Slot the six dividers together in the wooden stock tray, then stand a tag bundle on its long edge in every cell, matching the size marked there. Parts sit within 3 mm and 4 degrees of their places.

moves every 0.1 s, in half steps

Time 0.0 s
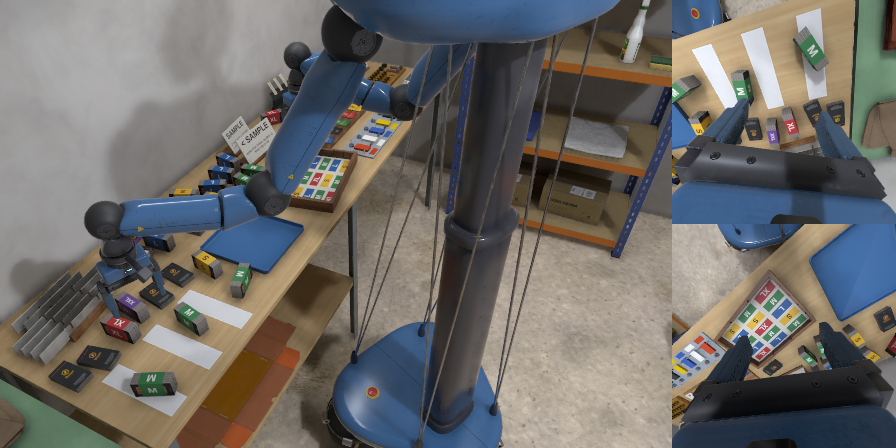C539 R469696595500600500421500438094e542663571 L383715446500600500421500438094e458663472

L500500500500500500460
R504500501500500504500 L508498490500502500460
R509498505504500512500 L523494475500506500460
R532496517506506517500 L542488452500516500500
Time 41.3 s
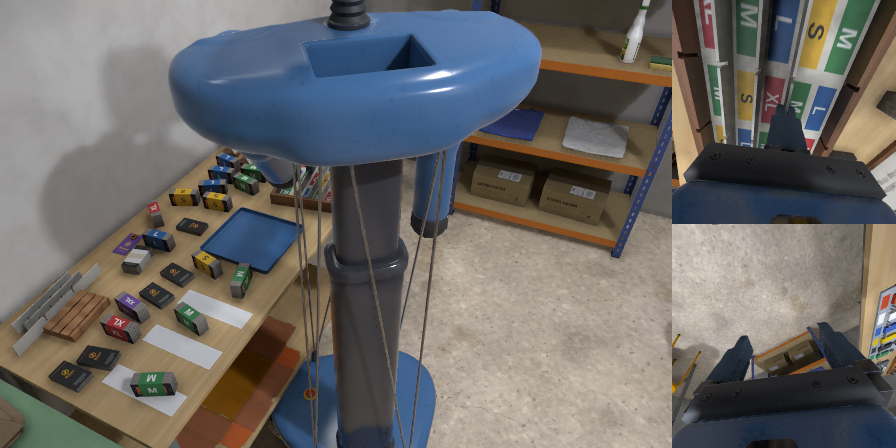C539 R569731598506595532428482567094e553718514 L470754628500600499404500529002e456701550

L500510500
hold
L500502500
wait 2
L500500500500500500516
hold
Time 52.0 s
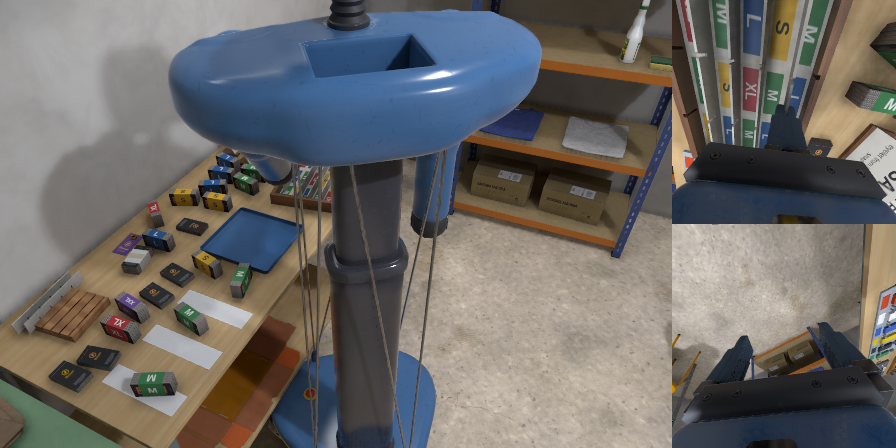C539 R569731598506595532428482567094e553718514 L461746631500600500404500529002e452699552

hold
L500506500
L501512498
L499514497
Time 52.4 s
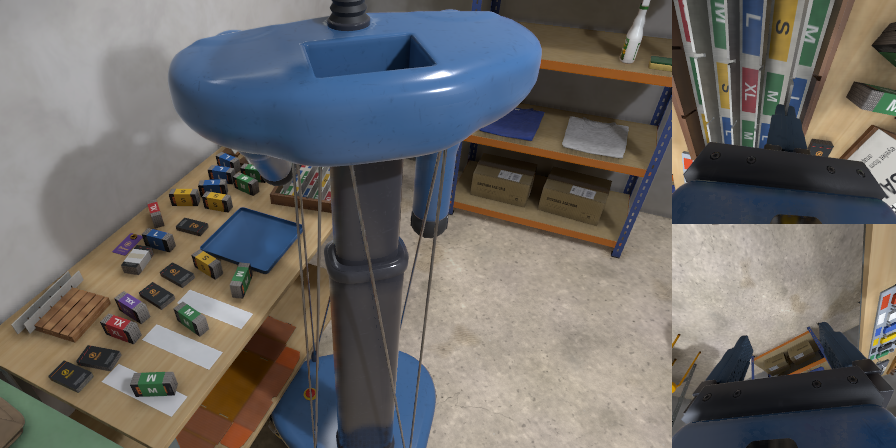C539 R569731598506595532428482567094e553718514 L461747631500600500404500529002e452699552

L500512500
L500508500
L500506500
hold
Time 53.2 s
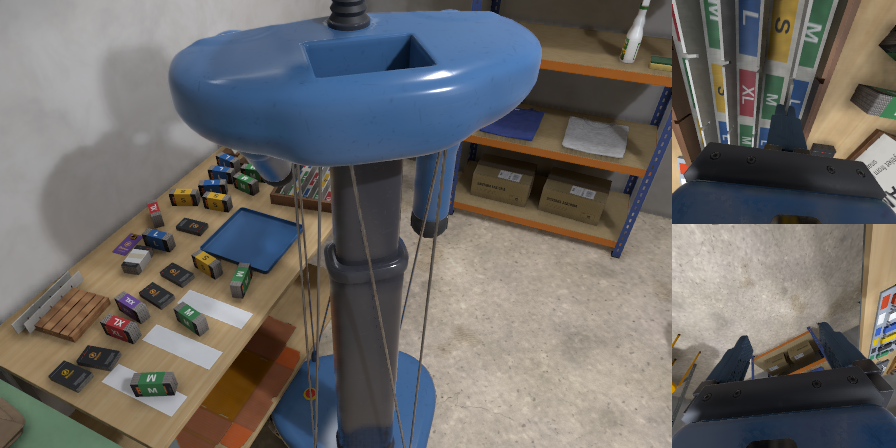C539 R569731598506595532428482567094e553718514 L461751631500600500404500529002e452700552

L501522498
L500520500
L500516500
L501510498
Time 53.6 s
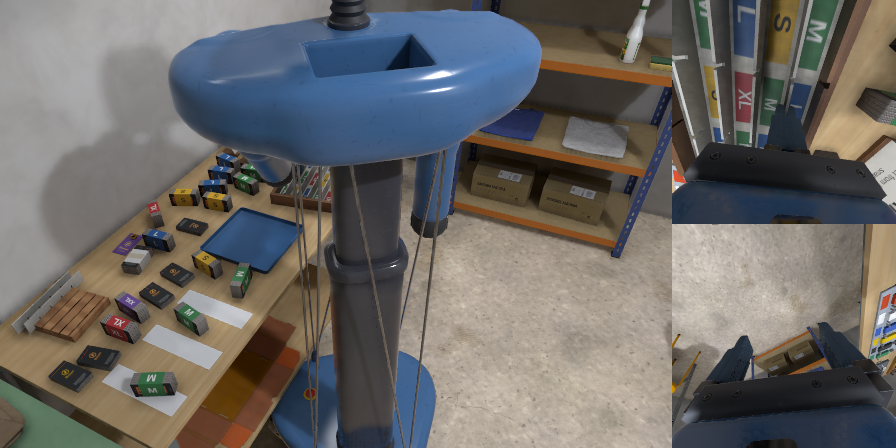C539 R569731598506595532428482567094e553718514 L461755631500600500404500529002e452700551

hold
L500502500
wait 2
L500500500500500500516
hold
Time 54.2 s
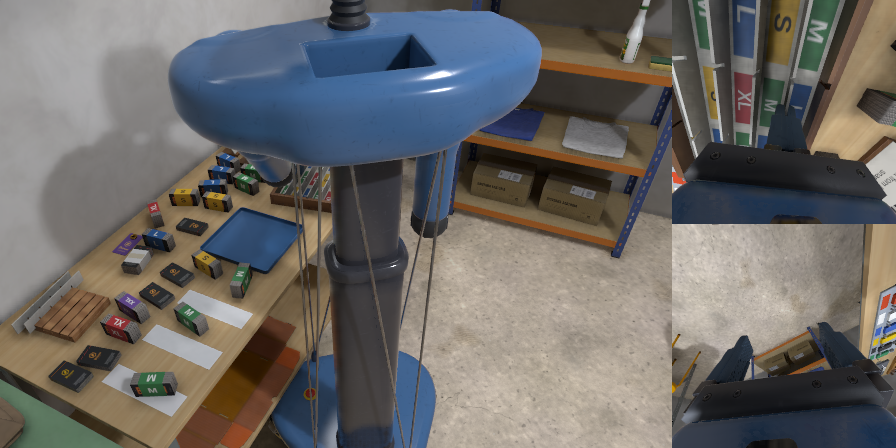C539 R569731598506595532428482567094e553718514 L461756631500600500404500529002e452700551

hold
hold
hold
hold
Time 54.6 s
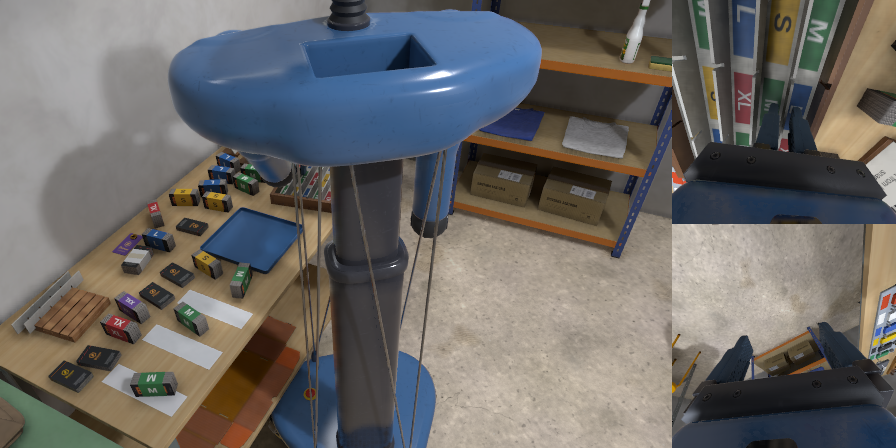C539 R569731598506595532428482567094e553718514 L461756631500600500404500529018e452700551

L500496500
L498480499
L497462497
L480452486500496500500
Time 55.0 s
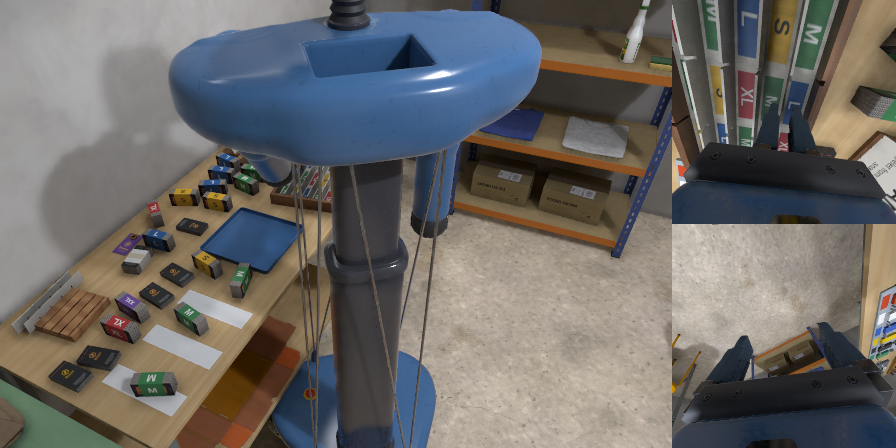C539 R569731598506595532428482567094e553718514 L460750630500600500404500529018e452700551

L455450472500490500500
L425464456504478500500
L403480441509468499500
L390490429509460499500
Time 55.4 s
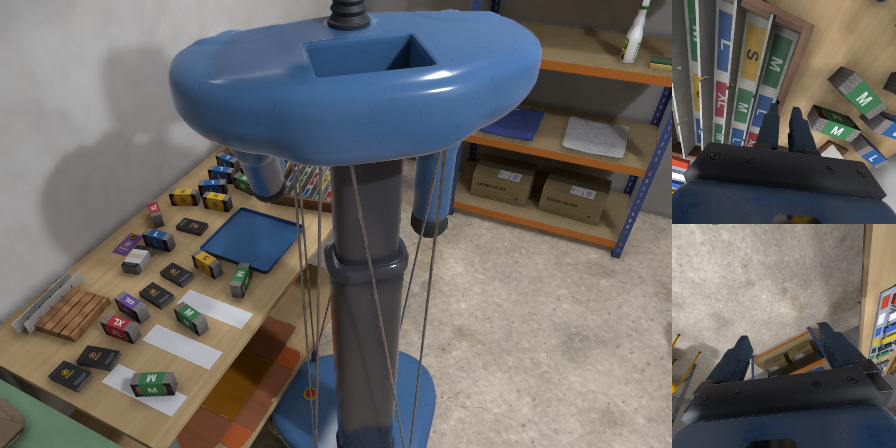C539 R569731598506595532428482567094e553718514 L442743619500600505401499510018e446706542

L387494426509452499500
L388498424506446500500
L387498422506442500500
L387498420506438500500
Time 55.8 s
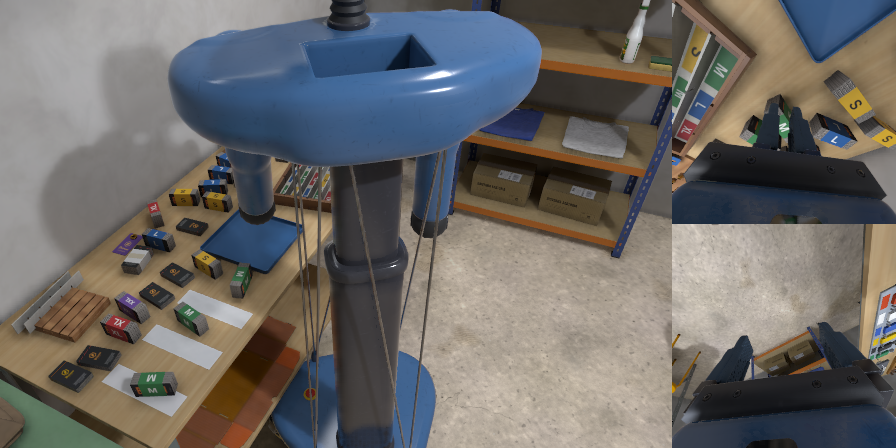C539 R569731598506595532428482567094e553718514 L420742605498599510403501474018e439713527

L390498419504434500500
L391498417504430500500
L390498414503428497500
L392498413503426497500
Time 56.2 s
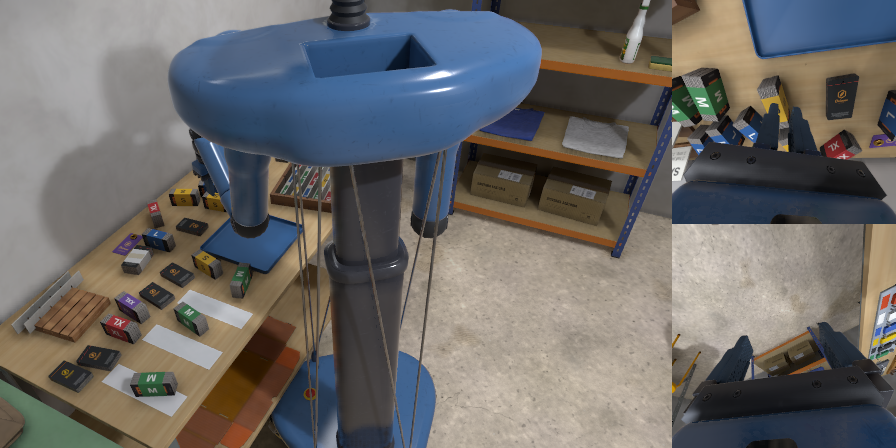C539 R569731598506595532428482567094e553718514 L393742584494599512434505425018e436715516

L394498409503424499500
L394496407503424499500
L396496408503424497500
L397498406503422497500
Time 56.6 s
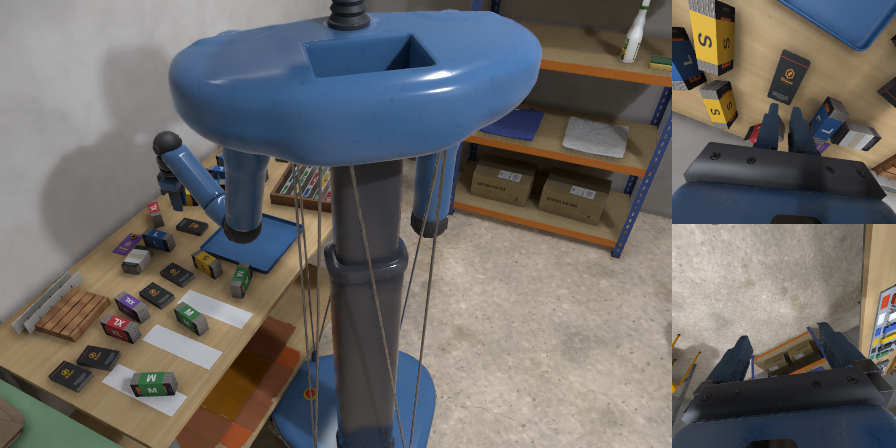C539 R569731598506595532428482567094e553718514 L373741567491599510479508402018e431716511

L398498404501424496500
L398498403501426496500
L399496401503426499500
L402496400501430498500
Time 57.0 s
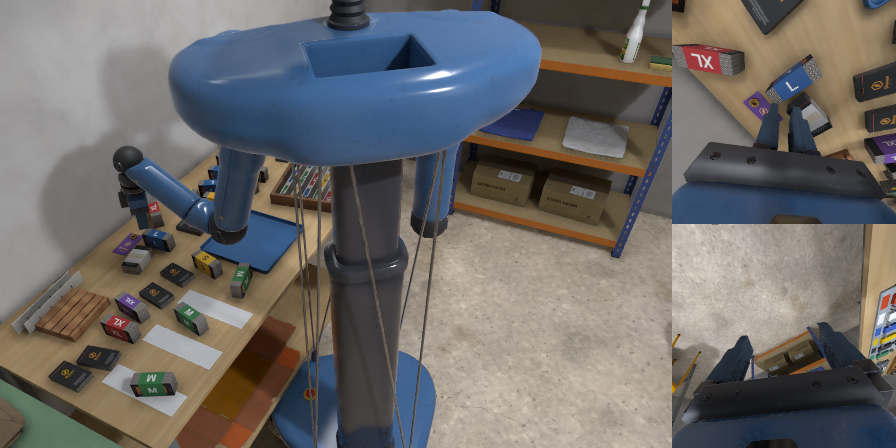C539 R569731598506595532428482567094e553718514 L348740543489599506542510410018e423714509

L404498398501434496500
L407498397500436494500
L409496396500440494500
L410496394498446493500
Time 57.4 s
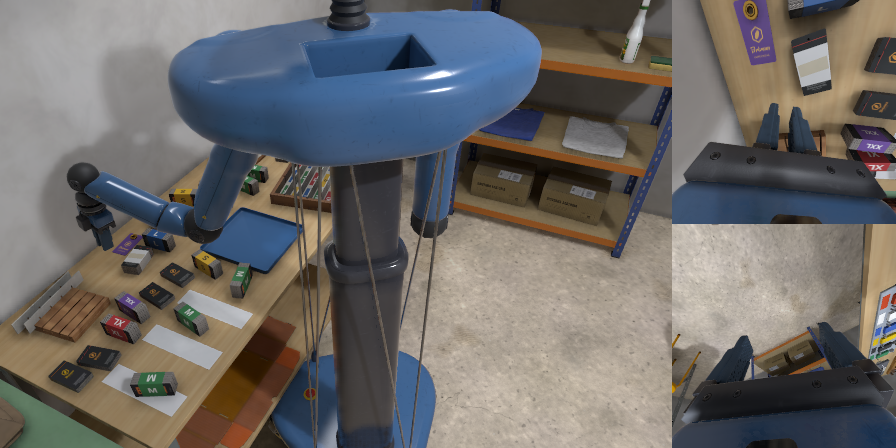C539 R569731598506595532428482567094e553718514 L328740521492600502578507438018e408709506

L412496395499452491500
L420498402499460491500
L428502410498468493500
L442510424498478495500
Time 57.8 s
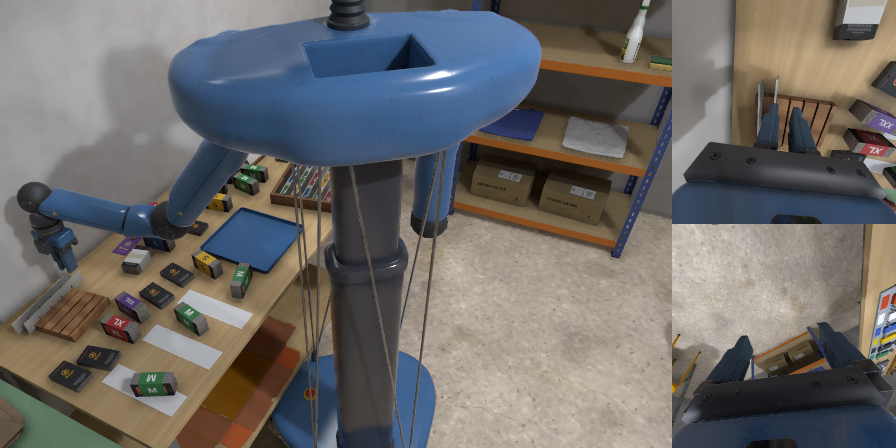C539 R568731598506595532428482567094e553718514 L311740500499600500593501463018e391699499

L455520440499488497500
L468528462
L482532480500500500500
L493526491
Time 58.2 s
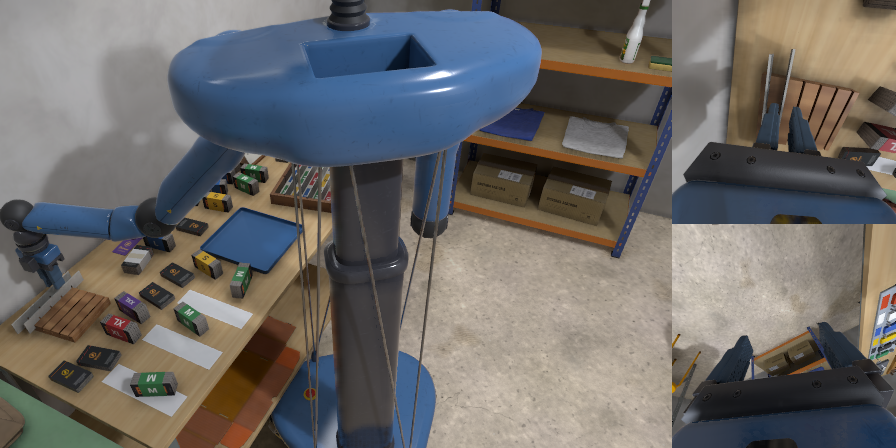C539 R569731598506595532428482567094e553718514 L305746492501600500594500465018e385694495

L497516497
hold
hold
hold
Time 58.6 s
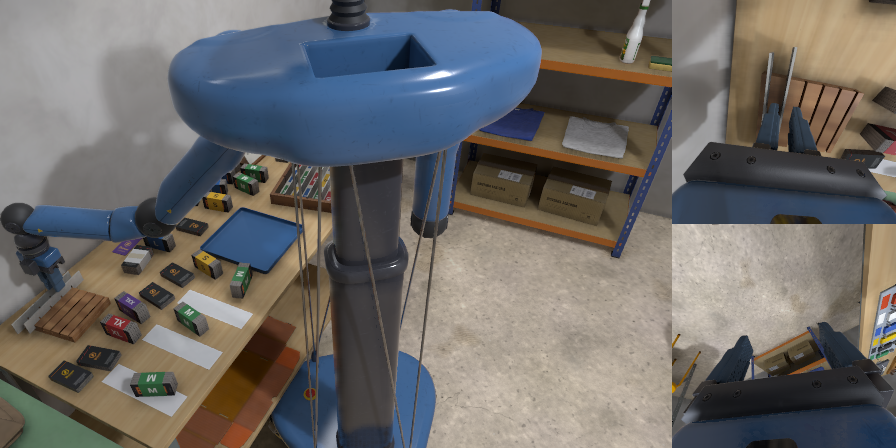C539 R569731598506595532428482567094e553718514 L305748492500600500594500465018e385694495

L498506493
L495514485
L493522480
L492530482
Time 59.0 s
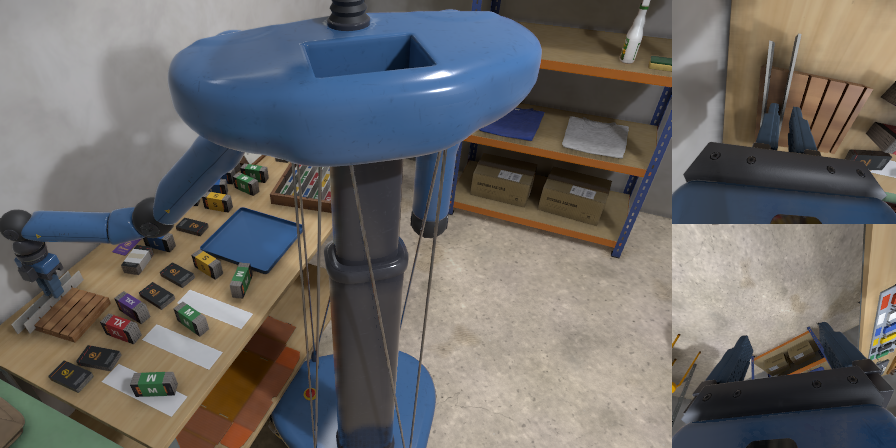C539 R569731598506595532428482567094e553718514 L304752489500600500594500465018e384693494

L496530488
L498522495
L499510497
hold
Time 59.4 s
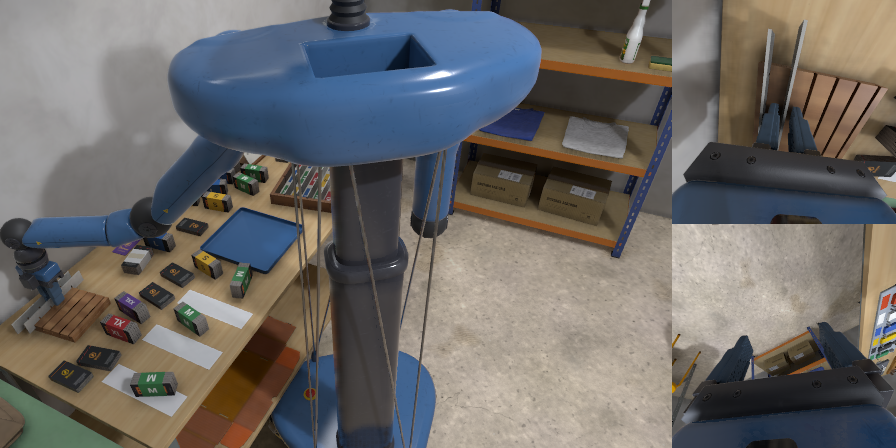C539 R569731598506595532428482567094e553718514 L303756488500600500594500465018e383692493

hold
L500498500500500500482
hold
L500500500
hold
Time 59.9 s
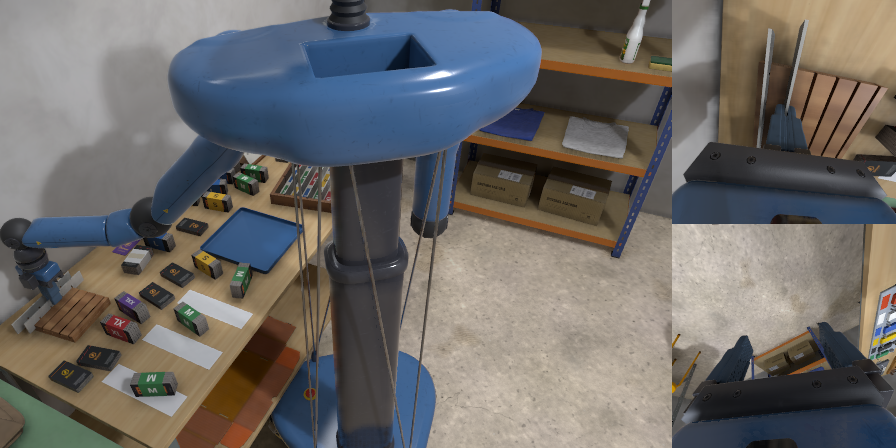C539 R569731598506595532428482567094e553718514 L303756488500600500594500465002e383692493

hold
hold
L500480500
L501460503
L510448513
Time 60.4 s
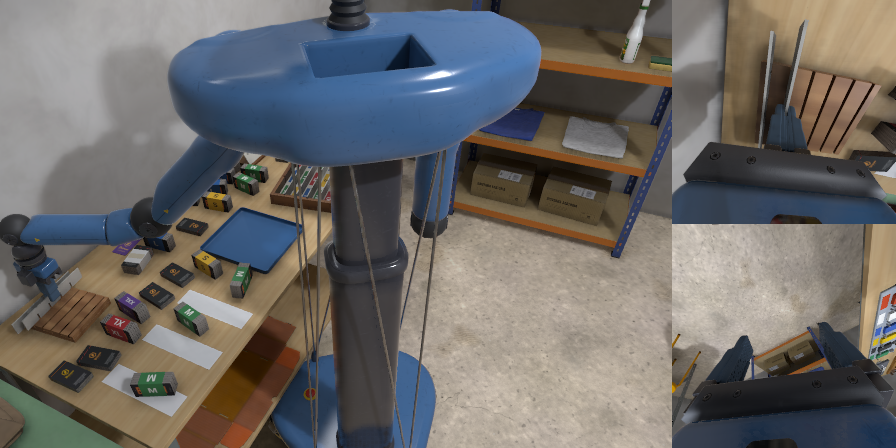C539 R568731598506595532428482567094e553718514 L303751488500600500594500465002e383692493

L525448529500502500500
L547460557499508502500
L565472581500512506500
L577486594501516509500
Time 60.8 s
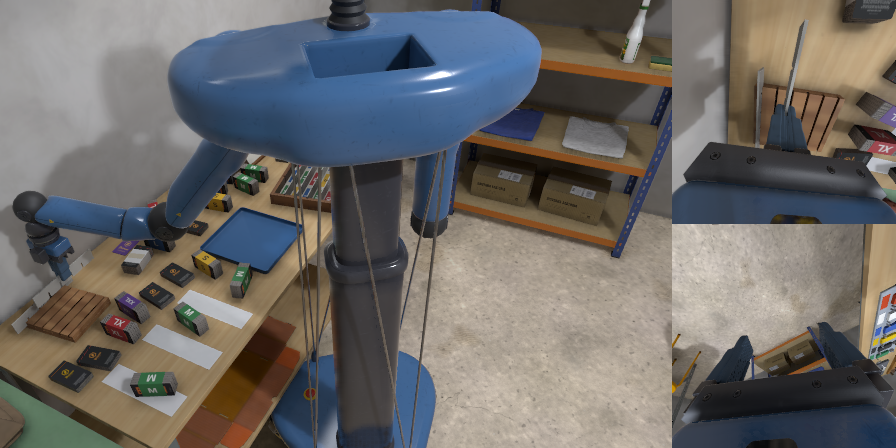C539 R569730598506595532428482567094e553718514 L313742499497600500592503461002e393700498

L585494602501520509500
L589498603503522510500
L589498603503524510500
L591498602503526508500
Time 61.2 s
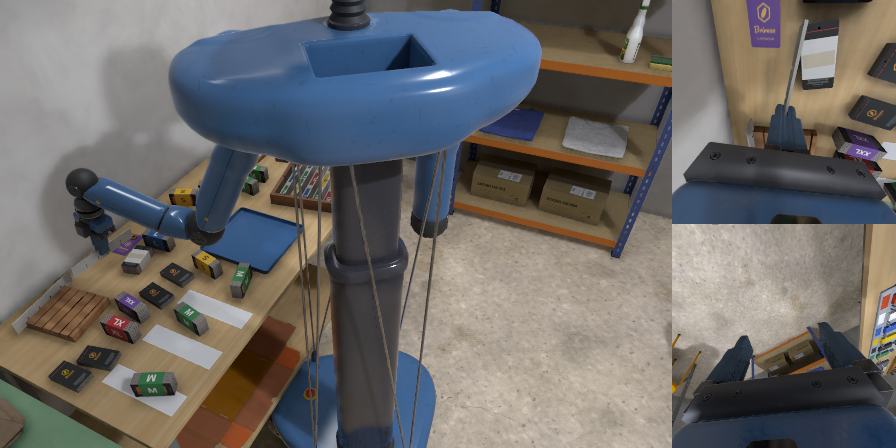C539 R569731598506595532428482567094e553718514 L332741522489599502584510446002e412711505

L594498601504526506500
L594498601503528503500
L594496601503532503500
L596498600503532503500
